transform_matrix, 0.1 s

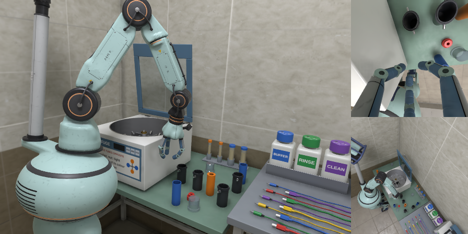R 226 -208 887, 1 22 -98, -71 -69 -16, 31, tips 0 -18 149, 26 15 146, -19 11 150. Base. Camera -602 -763 1296, 82 52 -24, 54 -84 4
matrix: 0.709 -0.705 0.009 0.226 -0.690 -0.690 0.218 -0.208 -0.148 -0.160 -0.976 0.887; gripper: 0.031; thumb: 0.000 -0.018 0.149; index: 0.026 0.015 0.146; middle: -0.019 0.011 0.150
base: 0.000 0.000 0.000

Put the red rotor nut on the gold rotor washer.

matrix: 0.715 -0.699 0.007 0.229 -0.684 -0.697 0.218 -0.221 -0.148 -0.160 -0.976 0.900; gripper: 0.038; thumb: 0.000 -0.031 0.146; index: 0.027 0.016 0.146; middle: -0.027 0.016 0.147
